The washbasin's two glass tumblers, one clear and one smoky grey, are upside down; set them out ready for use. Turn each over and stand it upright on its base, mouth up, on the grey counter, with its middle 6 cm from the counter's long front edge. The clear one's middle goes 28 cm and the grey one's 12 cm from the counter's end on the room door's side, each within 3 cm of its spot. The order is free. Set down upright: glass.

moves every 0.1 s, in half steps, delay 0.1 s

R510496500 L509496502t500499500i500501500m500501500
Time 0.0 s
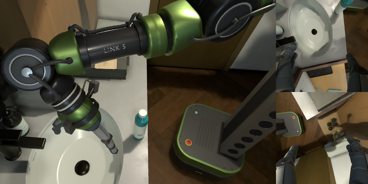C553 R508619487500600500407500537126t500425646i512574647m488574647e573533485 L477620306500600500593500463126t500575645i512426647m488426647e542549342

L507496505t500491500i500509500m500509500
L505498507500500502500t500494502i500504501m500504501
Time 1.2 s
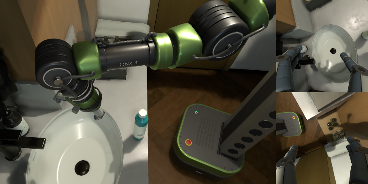C553 R508619487501600500407500537126t500425646i512574647m488574647e574534485 L466631338471589536587540471100t500558647i512441648m488441648e549567348

L487492631549496533500t500507498
L494482634551496533500
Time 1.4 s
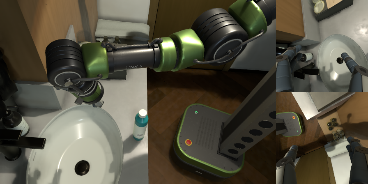C553 R508619487500600500407500537126t500425646i512574647m488574647e574534485 L464631350463580548583552478107t500563646i512438647m488438647e553573351

L499472631553494530500t500501500
L505466627554492526500
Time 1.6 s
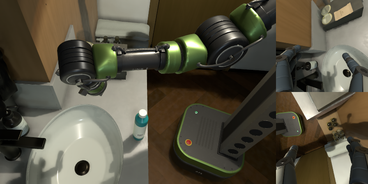C553 R508619487500600500407500537126t500425646i512574647m488574647e574534485 L463630362455567558577562488110t500564645i512437647m488437647e558579353

L507460625557488519500
L509456625560482513500
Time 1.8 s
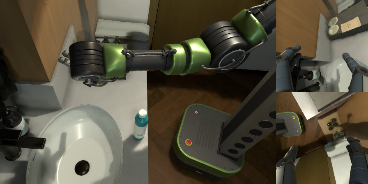C553 R508619487500600500407500537126t500425646i512574647m488574647e574534485 L463626373448554567573569501111t500565645i512437647m488437647e562584356

L508458621561476500500
L505462615565470489500
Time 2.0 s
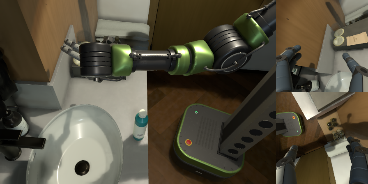C553 R508619487500600500407500537126t500425646i512574647m488574647e574534485 L463622384443540572570569517111t500565645i512437647m488437647e567589359

L503470609566466475500
L502478602568464464500
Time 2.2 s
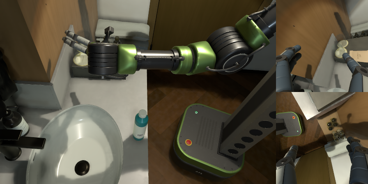C553 R508619487500600500407500537126t500425646i512574647m488574647e574534485 L463619394438528573570561537111t500565645i512437647m488437647e571592362

L505488589565468457500
L507494574558472454500
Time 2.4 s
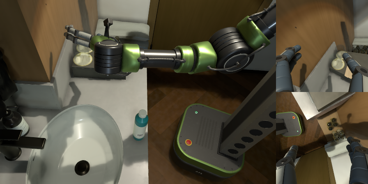C553 R508619487500600500407500537126t500425646i512574647m488574647e574534485 L463617403432521571571543555111t500565645i512437647m488437647e574594365

L508500560549478458500
L509502545538484464500
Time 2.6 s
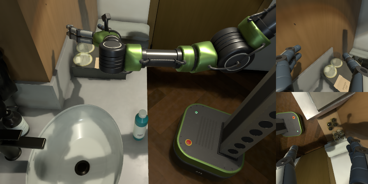C553 R508619487500600500407500537126t500425646i512574647m488574647e574534485 L463617409429519568571522567111t500565645i512437647m488437647e576596367

L508502529526490476500
L505498517516494487500
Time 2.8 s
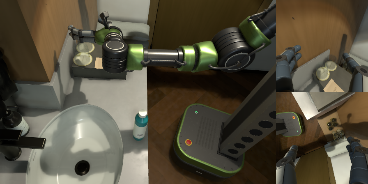C553 R508619487500600500407500537126t500425646i512574647m488574647e574534485 L463617413428519567569507572111t500565645i512437647m488437647e578597369

hold
hold
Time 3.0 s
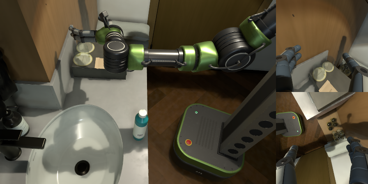C553 R508619487500600500407500537126t500425646i512574647m488574647e574534485 L464617414428519567568501573111t500565645i512437647m488437647e578598369

L504498501
hold
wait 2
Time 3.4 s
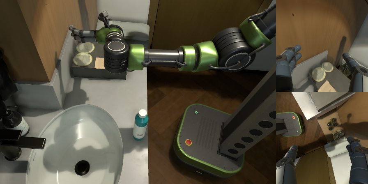C553 R508619487500600500407500537126t500425646i512574647m488574647e574534485 L464617414428519567568500574111t500565645i512437647m488437647e579598369

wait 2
L507496503
L507494503
hold
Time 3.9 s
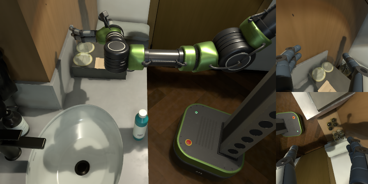C553 R508619487500600500407500537126t500425646i512574647m488574647e574534485 L464617415428519567568500573111t500565645i512437647m488437647e579598369

hold
hold
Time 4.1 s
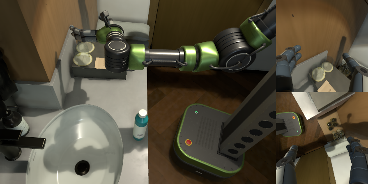C553 R508619487500600500407500537126t500425646i512574647m488574647e574534485 L464617415428519567568501573111t500565645i512437647m488437647e579598369

hold
R508502500e500506502 L502504500e492502500
R508514500e500518502 L502516502e492514500
R508530500e500534502 L502530502e494530499
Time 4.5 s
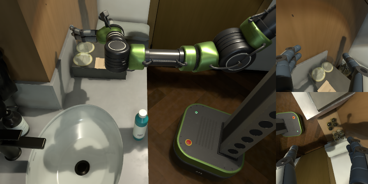C553 R508619487500600500407500537126t500425646i512574647m488574647e574534485 L464617415428519567568500573111t500565645i512437647m488437647e579598369

R508544500e502556502 L504544501e494542501
R509556502e506578501 L502556502e494546499
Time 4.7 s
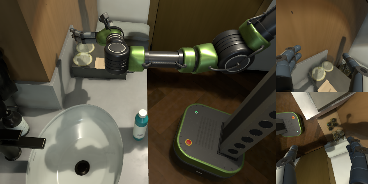C553 R508622487500600500407500537126t500425646i512574647m488574647e573536485 L464620415428519567568500573111t500565645i512437647m488437647e579600369

R509560502e506584501 L504560501e494548499
R508556500e504574501 L502556502e494548499
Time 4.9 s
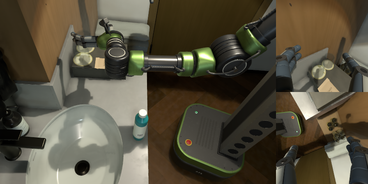C553 R508627487500600500407500537126t500425646i512574647m488574647e574541485 L464625415428519567568500573111t500565645i512437647m488437647e579605369

R508554500e504566501 L504554501e494548499
R508550500e502562500 L504552501e494548499
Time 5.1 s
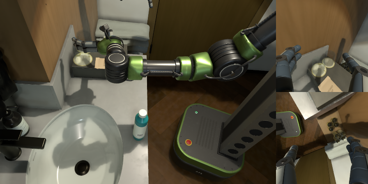C553 R508633487500600500407500537126t500425646i512574647m488574647e574548485 L464630415428519567568500573111t500565645i512437647m488437647e579610369

R508548500e502560502 L504550501e494548499
R508548500e502558502 L502548502e494548499
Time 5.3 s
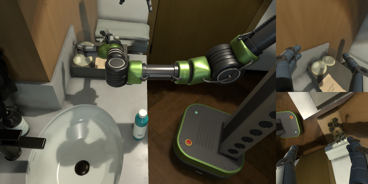C553 R508637487500600500407500537126t500425646i512574647m488574647e574553485 L464635415428519567568501573111t500565645i512437647m488437647e579614369

R508546500e502556500 L502548502e494548499
R508546500e502556502 L502546502e494548499
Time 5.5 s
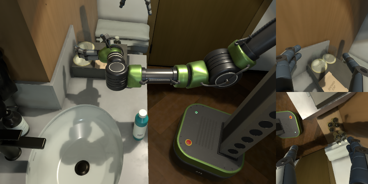C553 R509642487500600500407500537126t500425646i512574647m488574647e574558485 L464640415428519567568500573111t500565645i512437647m488437647e579619369

R506546501e502556502 L504548501e494548501
R506548501e502560502 L504548499e494548499
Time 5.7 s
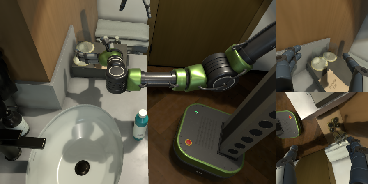C553 R509645487500600500407500537126t500425646i512574647m488574647e574562485 L464643415428519567568500573111t500565645i512437647m488437647e579623369

R508550500e502560502 L504550499e494548499
R508548500e502558502 L502548500e494548499
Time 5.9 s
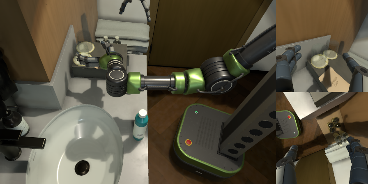C553 R508650487500600500407500537126t500425646i512574647m488574647e574567485 L464648415428519567568500573111t500565645i512437647m488437647e579628369

R508540500e498544500 L502540502e496548501
R506528501e496526501 L502528502e496542501
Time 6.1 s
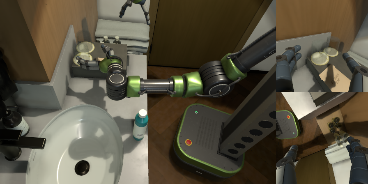C553 R509656487500600500407500537126t500425646i512574647m488574647e574571485 L464654414428519567568500573111t500565645i512437647m488437647e579633369

hold
R508502500
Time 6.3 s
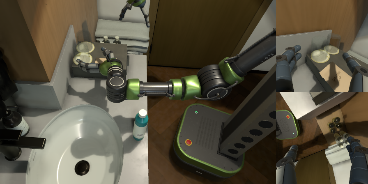C553 R508659487500600500407500537126t500425646i512574647m488574647e574574485 L464657415428519567568500573111t500565645i512437647m488437647e579637369

L504498501
hold
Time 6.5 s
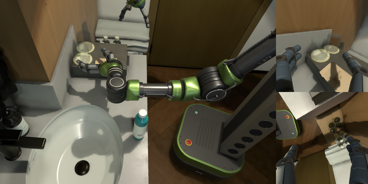C553 R508659487500600500407500537126t500425646i512574647m488574647e573573485 L464657415428519567568501573111t500565645i512437647m488437647e579638369

hold
hold
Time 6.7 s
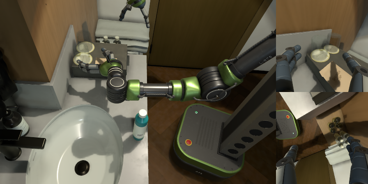C553 R509659487500600500407500537126t500425646i512574647m488574647e574574485 L464657415428519567568501573111t500565645i512437647m488437647e579638369

L498502502t500495500i500504500m500504500
L491506504t500488500i500512500m500512500
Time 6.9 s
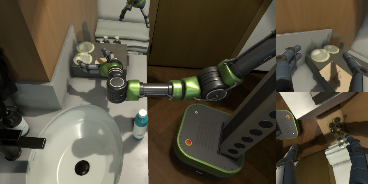C553 R508659487500600500407500537126t500425646i512574647m488574647e574574485 L464657415428519567568500573110t500565645i512437647m488437647e579638369

L474512515t500490501i500507501m500507501
L456518527500502498500t500498500i500502500m500502500
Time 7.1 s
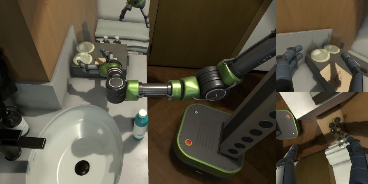C553 R508659487500600500407500537126t500425646i512574647m488574647e574574485 L463658415428519567568500573097t500558645i512443647m488443647e578638369

L445520542t500497500i500502500m500502500
L444520546t500484500i500513500m500513500
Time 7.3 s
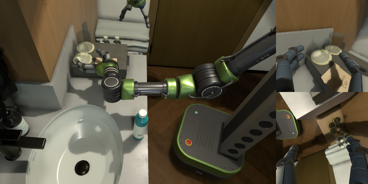C553 R509659487500600500407500537126t500425646i512574647m488574647e574574485 L460660417428519567568500573093t500555646i512445647m488445647e574635370

L456514543500500500500t500497500i500502500m500502500
L470508533t500492500i500506500m500506500
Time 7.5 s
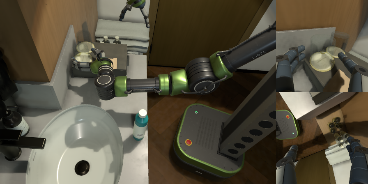C553 R508659487500600500407500537126t500425646i512574647m488574647e574574485 L453662422429519567569500573081t500548646i512450647m488450647e567630371

L485502519t500506500i500497500m500497500
hold
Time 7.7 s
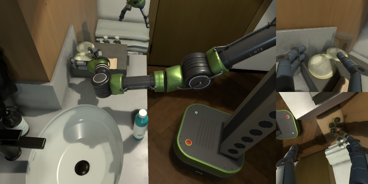C553 R508660487500600500407500537126t500425646i512574647m488574647e574574485 L450663424429519567569500573080t500548646i512451647m488451647e562626373

hold
hold
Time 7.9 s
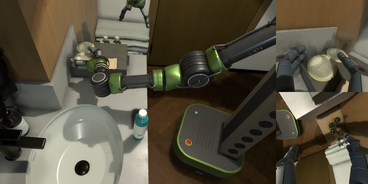C553 R508659487500600500407500537126t500425646i512574647m488574647e574574485 L450663425429519567569500573084t500551646i512449647m488449647e560625373

hold
Lt500497500i500503500m500503500
Li500504500m500504500
hold
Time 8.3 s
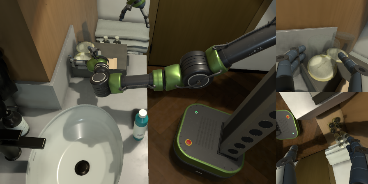C553 R508659487500600500407500537126t500425646i512574647m488574647e574574485 L450663425429519567568500573084t500551646i512450647m488450647e560625373

Lt500497500i500504500m500504500
Lt500496500i500504500m500504500
Li500504500m500504500
Lt500496500i500504500m500504500
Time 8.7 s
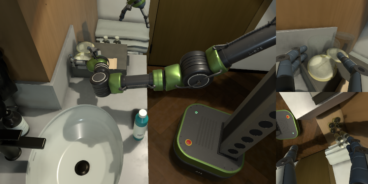C553 R508659487500600500407500537126t500425646i512574647m488574647e574574485 L450663425429519567568500573075t500547646i512455647m488455647e560625373

Lt500496500i500504500m500504500
Lt500496500i500504500m500504500
Lt500496500i500505500m500505500
Lt500496500i500505500m500505500
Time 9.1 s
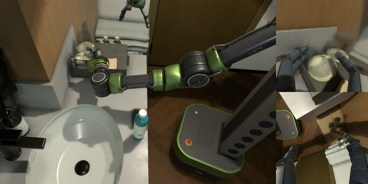C553 R508659487500600500407500537126t500425646i512574647m488574647e574574485 L450663425429519567568500573068t500543646i512458647m488458647e560625373

Lt500495500i500505500m500505500
Lt500500499i500505500m500500499
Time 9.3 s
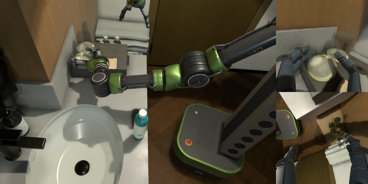C553 R508659487500600500407500537126t500425646i512574647m488574647e574574485 L450663425429519567568500573064t500541646i512461647m488460647e560625373

Li500505500
Lt500493499i500505499m500505499
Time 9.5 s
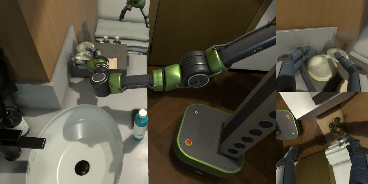C553 R508659487500600500407500537126t500425646i512574647m488574647e574574485 L450663425429519567568500573062t500541646i512463647m488460647e560625373

Lt500478496i500514497m500516498
Lt500465490i500524494m500526495
Lt500463488i500527493m500529494
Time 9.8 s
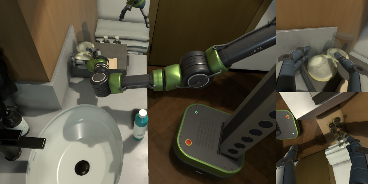C553 R508659487500600500407500537126t500425646i512574647m488574647e574574485 L450663425429519567568500573060t500540645i512464647m488462646e560625373

Lt500463488i500529492m500530493
hold
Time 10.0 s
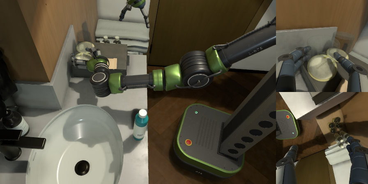C553 R508659487500600500407500537126t500425646i512574647m488574647e574574485 L450663425429519567568500573057t500538645i512465647m488462646e560625373

hold
L504494501
L504490501
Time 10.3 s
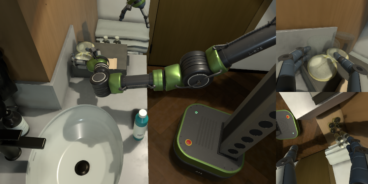C553 R508659487500600500407500537126t500425646i512574647m488574647e574574485 L450663425429519567568500573057t500538645i512465647m488462646e560625373

L504478501
L504466501
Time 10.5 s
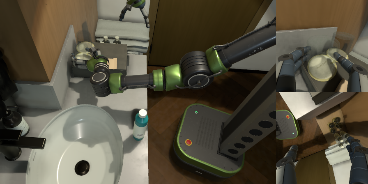C553 R508659487500600500407500537126t500425646i512574647m488574647e574574485 L450663425429519567568500573057t500538645i512465647m488462646e561625373

L508452498498498502500
L511446494495498505500
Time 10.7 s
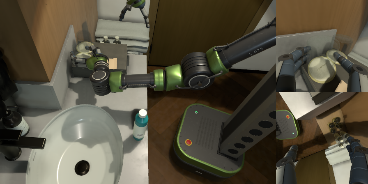C553 R508659487500600500407500537126t500425646i512574647m488574647e574574485 L450660425428519567568500573056t500537644i512465647m488463646e562626373

L518444488488498513500
L527450482479498518500
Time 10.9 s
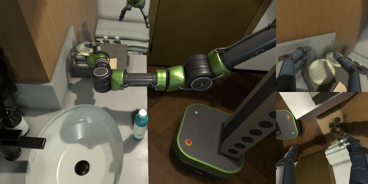C553 R508659487500600500407500537126t500425646i512574647m488574647e574574485 L451655424428519566568502574056t500537644i512465646m488463646e564628373

L540464474465496529500
L549478468451494540500
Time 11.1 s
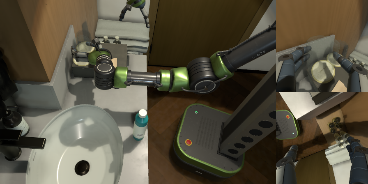C553 R508659487500600500407500537126t500425646i512574647m488574647e574574485 L453651422426520564567511573056t500537644i512465647m488463646e568631373

L560488462438492549500
L569492458429492553500
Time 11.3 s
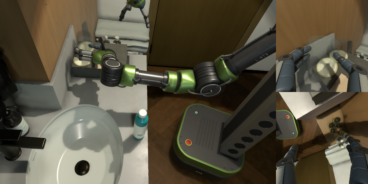C553 R508659487500600500407500537126t500425646i512574647m488574647e574574485 L457650419422520560563531571056t500537644i512465646m488463646e574636372

L577494454423490554500
L580496453421490554500
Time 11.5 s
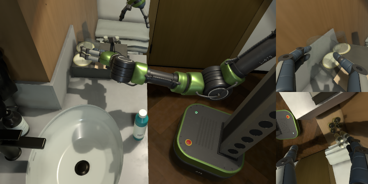C553 R508659487500600500407500537126t500425646i512574647m488574647e574574485 L463650415418519553554556563056t500537644i512465646m488463646e583641373

L585496455419488553500
L589498456418488551500
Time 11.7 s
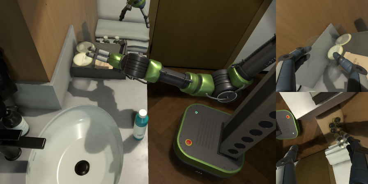C553 R508659487500600500407500537126t500425646i512574647m488574647e574574485 L468650411414518548544573552056t500537644i512465646m488463646e593645373

L595498455416486549500
L599500454414484550500
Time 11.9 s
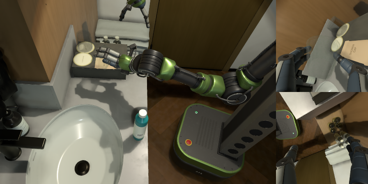C553 R509659487500600500407500537126t500425646i512574647m488574647e574574485 L477650406409514539526592528056t500537644i512465646m488463646e604648373

L603500453411480546500
L605500455411478544500
